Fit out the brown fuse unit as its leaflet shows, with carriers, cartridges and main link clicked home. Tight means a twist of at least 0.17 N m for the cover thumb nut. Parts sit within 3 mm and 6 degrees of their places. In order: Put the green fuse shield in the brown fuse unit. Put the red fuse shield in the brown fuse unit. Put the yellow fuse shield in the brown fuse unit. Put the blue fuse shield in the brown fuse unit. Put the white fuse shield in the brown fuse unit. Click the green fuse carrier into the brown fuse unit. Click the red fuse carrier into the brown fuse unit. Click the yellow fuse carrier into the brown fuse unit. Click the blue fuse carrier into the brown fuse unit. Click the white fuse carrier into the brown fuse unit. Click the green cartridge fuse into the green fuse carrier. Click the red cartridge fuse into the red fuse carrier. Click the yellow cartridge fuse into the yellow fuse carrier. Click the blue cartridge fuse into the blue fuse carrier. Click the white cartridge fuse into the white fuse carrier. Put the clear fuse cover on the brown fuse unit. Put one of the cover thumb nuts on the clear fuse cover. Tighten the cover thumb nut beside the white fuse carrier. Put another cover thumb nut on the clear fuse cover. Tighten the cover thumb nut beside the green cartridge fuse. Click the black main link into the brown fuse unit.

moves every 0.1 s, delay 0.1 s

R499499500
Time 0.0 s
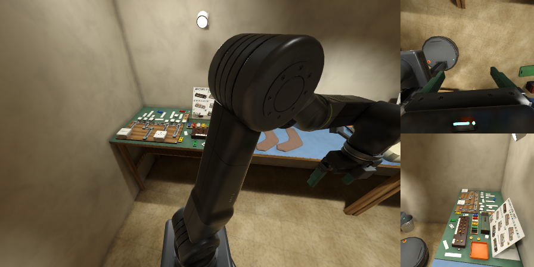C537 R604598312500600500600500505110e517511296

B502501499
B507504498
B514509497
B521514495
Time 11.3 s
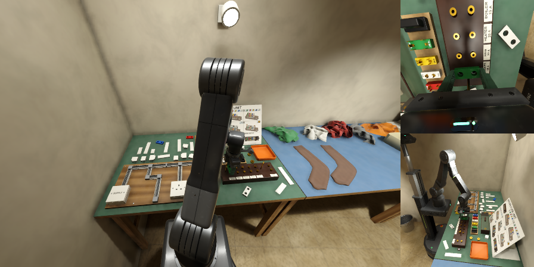C537 R545661375501600500508500400057e514523338

R499510499
hold
hold
hold
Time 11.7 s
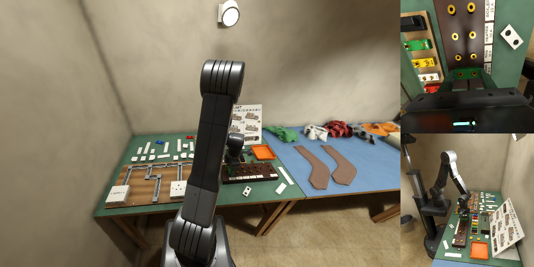C537 R545663374500600500508500400057e514524339

R499499500500500500510
R498499500500500500509
hold
hold
R500500499
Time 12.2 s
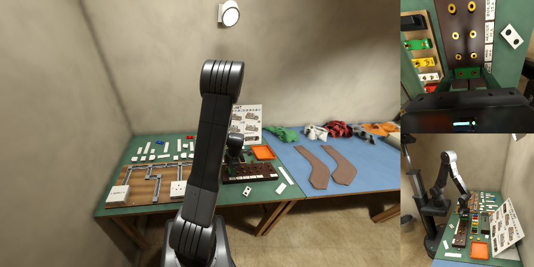C537 R544663375500600500508500400066e514524340

hold
hold
hold
R499489499
R499478500
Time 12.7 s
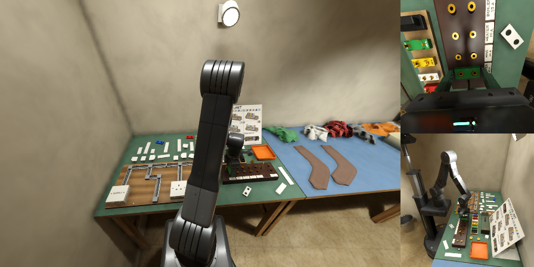C537 R544663374500600500508500400066e514524338

R496463504
R491454511500500500470
R483455521
R476465532
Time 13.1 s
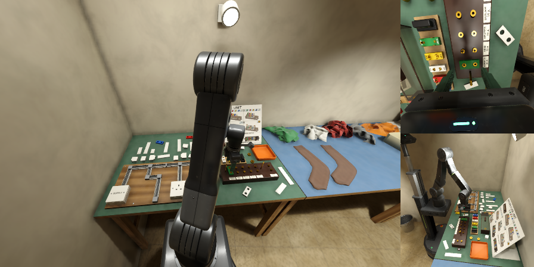C537 R542647378500600500508500400066e508517328

R471479540
R468490544
R466497546500501501500
R466499547
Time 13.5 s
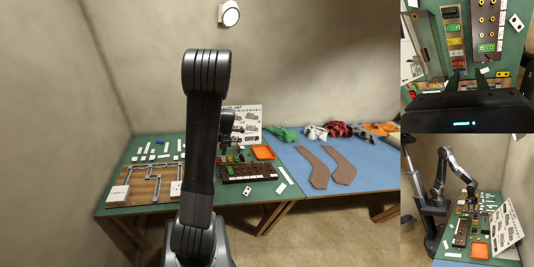C537 R530639396500600500507500400036e502519334

R466500546
R466500545
R466500545
R467500545
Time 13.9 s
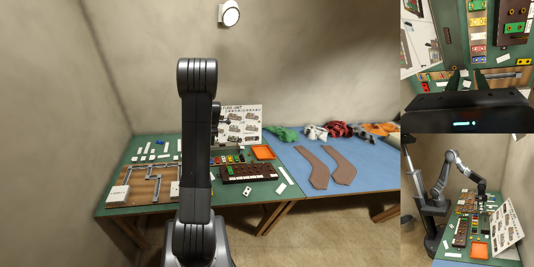C537 R516639416500600500507500400036e496526346

R467500545
R467499546
R466499546500501500500
R467500545
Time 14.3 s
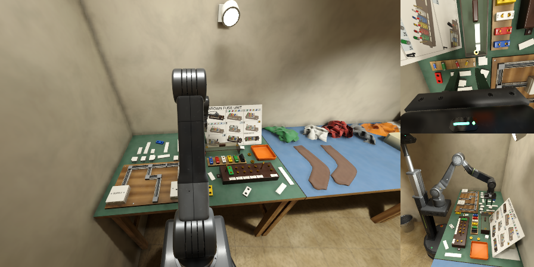C537 R502639436500600499507499400036e490536358

R467500545
R467501545
R468510543
R472520538
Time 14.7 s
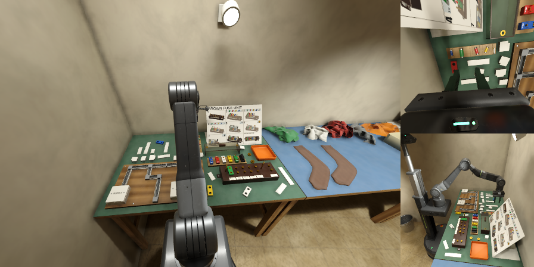C537 R488640456500600499506499400036e483551371

R481531527
R490537515
R496531505
R499521500
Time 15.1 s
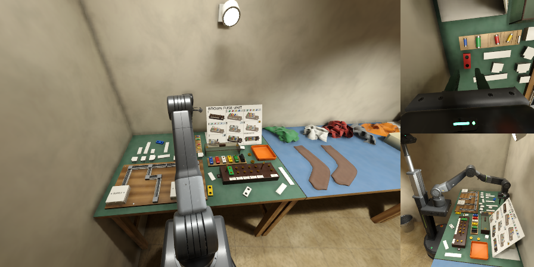C537 R481654466500600499506499400036e479564379

R501511499
R501505499
hold
hold
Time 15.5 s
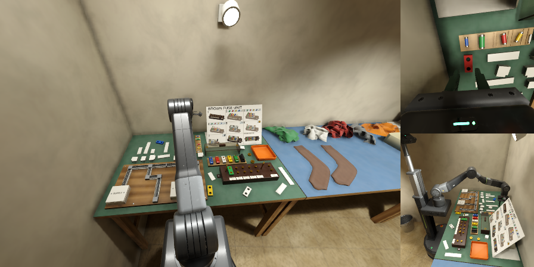C537 R481658466500600499506499400036e479566380

R500499499
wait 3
R501499499
hold
R501498498
hold
hold
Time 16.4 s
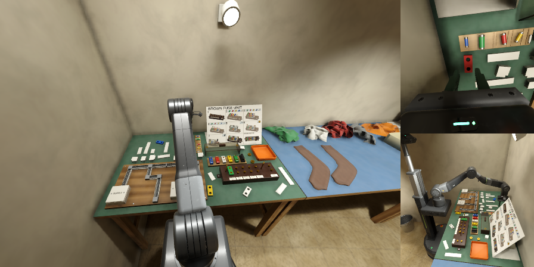C537 R481658466500600500506500400036e479565380

hold
R500508499501501500500
R501517498501502500500
R501526497500503500500
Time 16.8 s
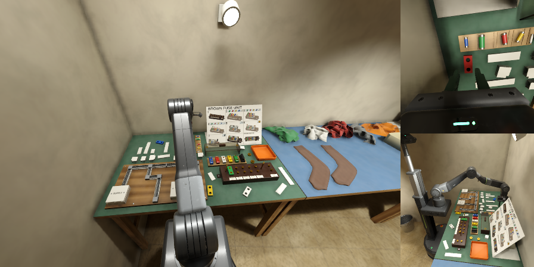C537 R481662466500600500504500400036e479566380

R501530497500504500500
R501526497
R500517498
R500509499
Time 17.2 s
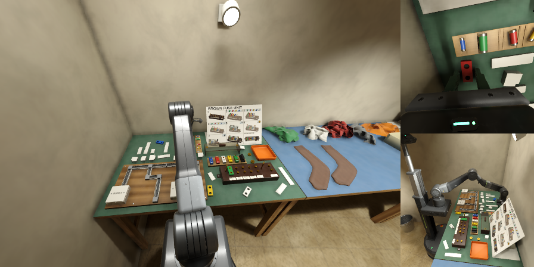C537 R481672465500600500501500400036e479571383

R500504499
hold
R501499499500500500484
hold
hold
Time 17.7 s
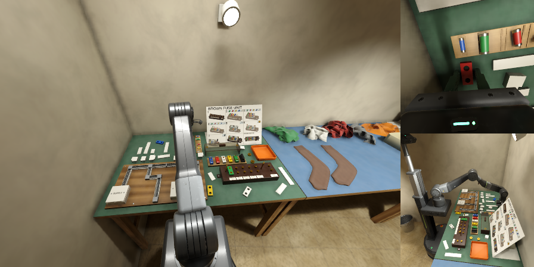C537 R481674465500600500501500400036e479572383

R500499499
hold
hold
R500499499500500500494
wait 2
R500489499
R500477499
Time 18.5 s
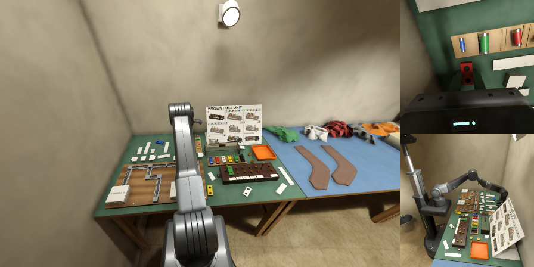C537 R481673465500600500501500400025e479571383

R501461498
R503451496
R509446490500502500500
R515450482500505500500
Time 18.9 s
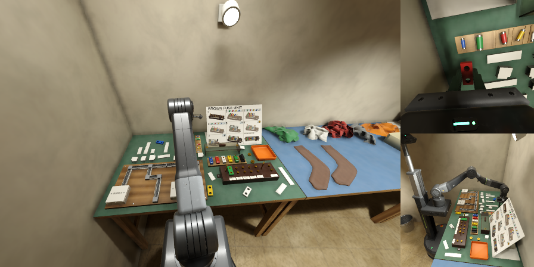C537 R482656464500600500501500400025e480560377

R523459473500511500500
R527469467500517500500
R528478466500518500500
R528484466499518500500
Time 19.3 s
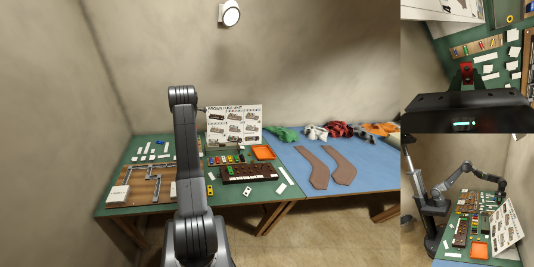C537 R492640453500600501482501402025e486544365

R531488463499519500500
R535489459500521500500
R537489456500521500500
R537491455499521500500
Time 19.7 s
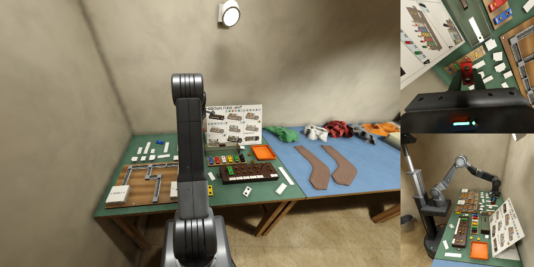C537 R505635436500600501454500411025e493532353

R536494455499522499500
R536496456500522499500
R537497456500521500500
R537500456500521500500
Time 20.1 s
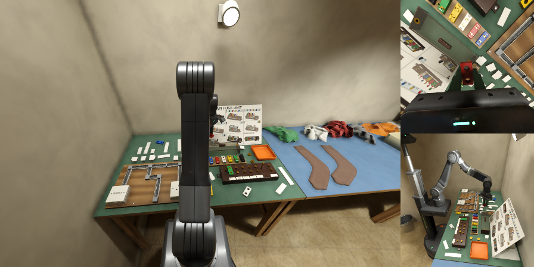C537 R520633418500600501429500430025e500523341

R536503456499522500500
R536505455499522499500
R536506456500521499500
R536508456500521500500
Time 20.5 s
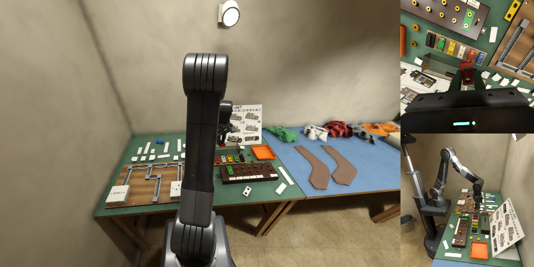C537 R536635399500600500410500456025e506519331

R535512457500522500500
R534518459499521499500
R529529465499516499500
R521539473500510500500
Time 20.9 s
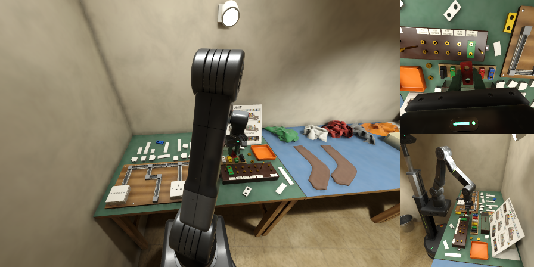C537 R550641381500600500401500486025e513518328

R512540485500505500500
R505534494500502499500
R500522498
R499510499
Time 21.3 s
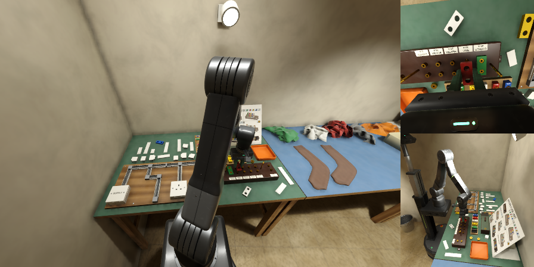C537 R555657375500600500400500493025e518524336

R499502499
hold
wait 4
R498499499
hold
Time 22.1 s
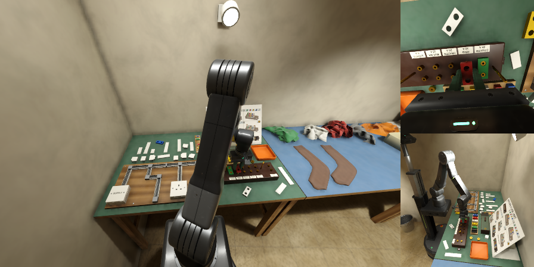C537 R555659375500600500400500493025e519524337

hold
hold
R500502499
R500504499
